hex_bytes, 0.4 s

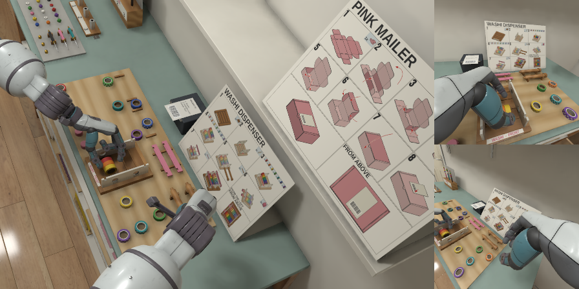R 87 1092 600, -24 95 20, 64 0 77, 26, tips 21 35 153, 30 81 155, 6 81 155. L -145 1297 897, 27 82 -50, -88 0 -48, 28, tips 21 -24 153, 22 -91 155, 9 -54 87. Base. Camera 1388, 12 79 61, 99 -16 0

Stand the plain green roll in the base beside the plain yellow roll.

800800800800800800C748008008008008008008008008009CF75985C7633E4998C2D8008008008008008007F37FE820800800800
